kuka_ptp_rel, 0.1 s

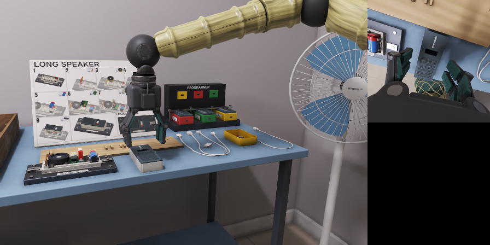R joints 116 19 63 93 -65 -72 -101, 763 45 69, 0 0 -100, -26 -97 0, 80. Torso joints 482. Camera 115 419 302, 76 -60 -24, -62 -79 2

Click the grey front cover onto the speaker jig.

PTP_REL {A1 -0.33, A2 -0.08, A3 -0.41, A4 0.22, A5 -0.33, A6 0.66, A7 0.20}
GRIP(76.2)
